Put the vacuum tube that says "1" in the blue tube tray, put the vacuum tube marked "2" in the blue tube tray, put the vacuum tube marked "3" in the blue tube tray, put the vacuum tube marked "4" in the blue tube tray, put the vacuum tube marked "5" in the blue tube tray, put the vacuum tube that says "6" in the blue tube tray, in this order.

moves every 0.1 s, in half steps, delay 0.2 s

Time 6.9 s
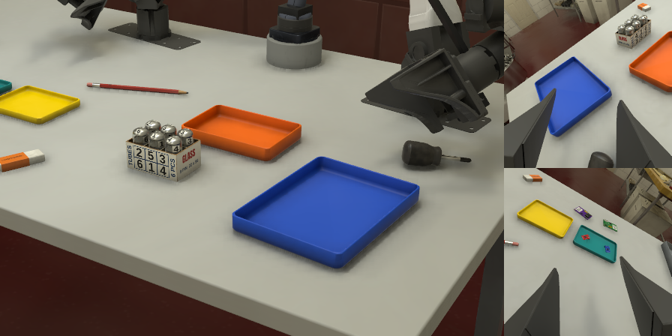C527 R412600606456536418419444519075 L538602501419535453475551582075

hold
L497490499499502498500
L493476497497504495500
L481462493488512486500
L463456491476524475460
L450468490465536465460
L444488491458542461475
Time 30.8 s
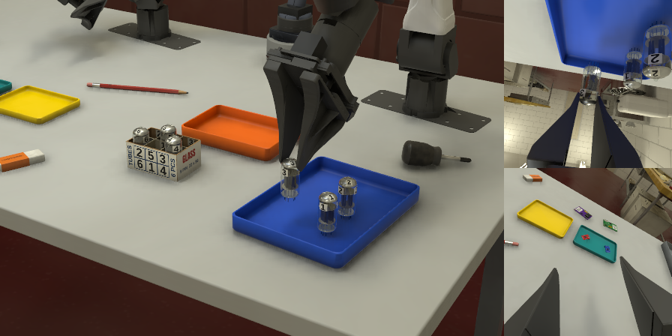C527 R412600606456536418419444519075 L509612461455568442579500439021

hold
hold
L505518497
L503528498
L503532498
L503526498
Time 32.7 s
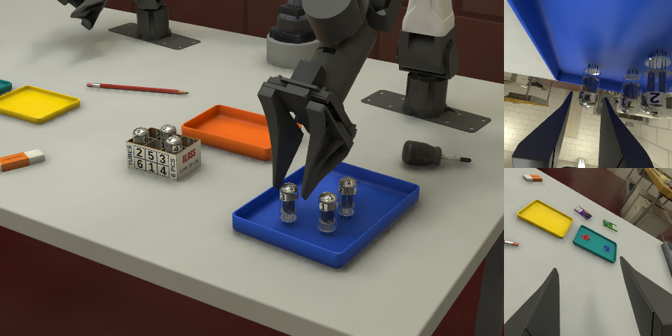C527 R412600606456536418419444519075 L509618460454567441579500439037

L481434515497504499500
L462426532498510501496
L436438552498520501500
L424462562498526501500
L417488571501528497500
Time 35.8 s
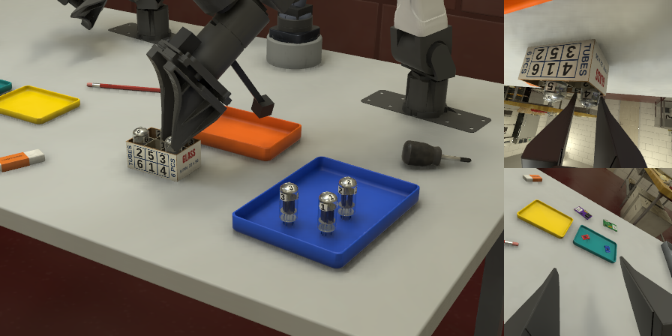C527 R412600605456536418419444519075 L471618493435568466547501412025

L500504500502500499496
hold
L499502503500500500496
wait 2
L494480499
L492454498
L492424496498498501500
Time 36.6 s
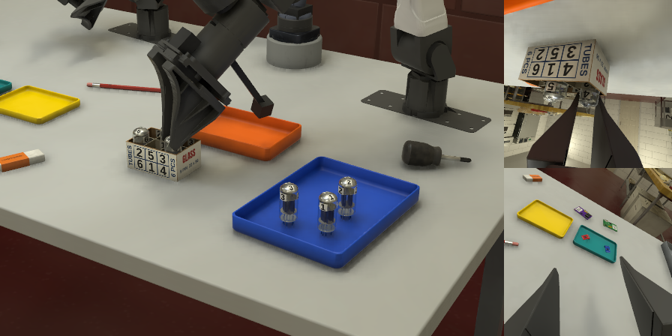C527 R412600606456536418419444519075 L471618493435568466547500411021

L504410495498496504500
L537414487499488503500
L575432479500480500500
L602456466502470499500
L614478459500466500500
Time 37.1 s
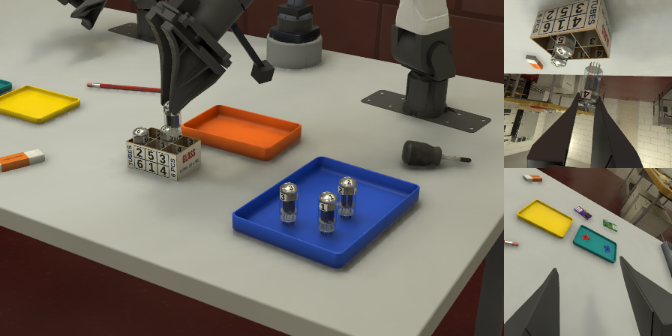C527 R412600606456536418419444519075 L475602492437569464551501414021

L623494462500462500500
L628500466502462499500
L628504466503462501500
L628508461501462502500
L623516462501464502500
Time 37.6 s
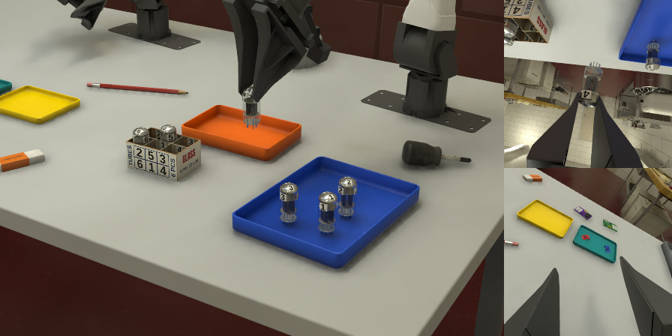C527 R412600605456536418419444519075 L500598483449569448572501430021

L614526466499466503500
L593546475499472503500
L568562484501476502500
L539558491501486502500
L516542495
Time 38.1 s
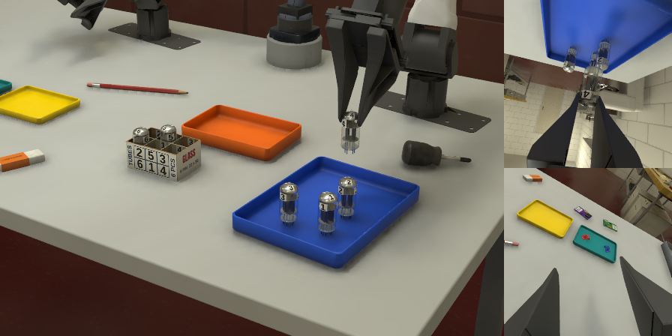C527 R412600606456536418419444519075 L530605474467568435590502457021

L503524498500498500500
hold
hold
hold
L500514500
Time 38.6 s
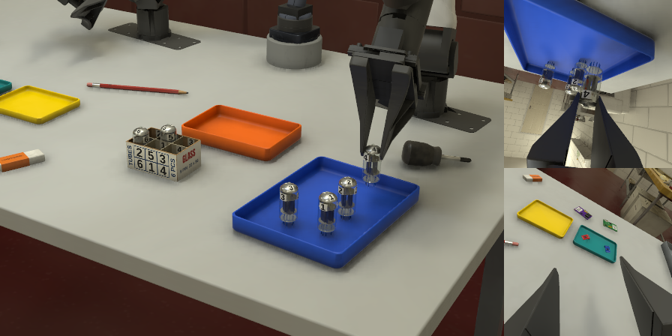C527 R412600606456536418419444519075 L534612473470569434592502461021

L500526500
L500530500
L501524497
L501518497498500501500
L500516500
hold
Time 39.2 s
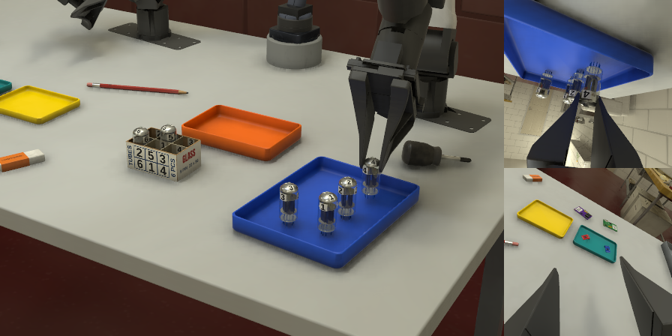C527 R412600606456536418419444519075 L534617473470569434592502461021

hold
hold
L499508503502500499516
hold
L502508503
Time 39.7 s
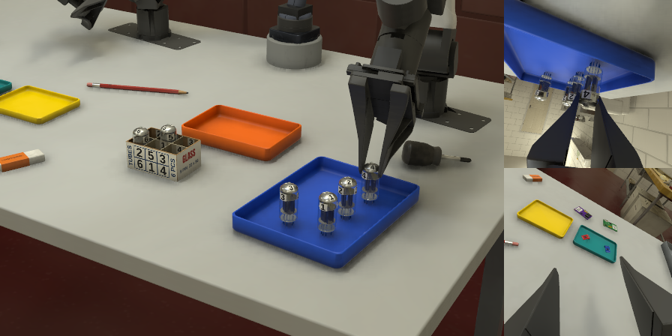C527 R412600606456536418419444519075 L534618472470568433592502461021

hold
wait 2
L500484500500500500500
L496460501
L474440508498506501500
L451434516497512499500
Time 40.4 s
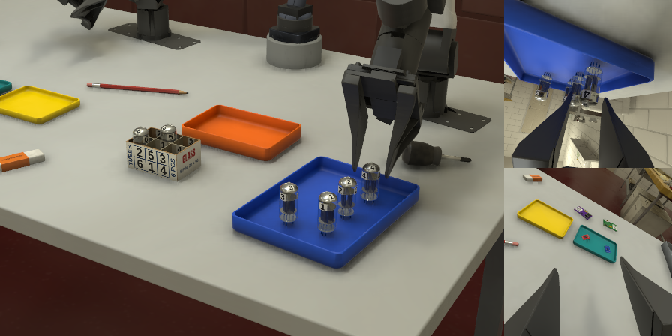C527 R412600606456536418419444519075 L533616473470568434592502461037

L422450530497520499500
L405472541499526498496
L398488545500528500500
L397490544498530501497
L399494543497532499500
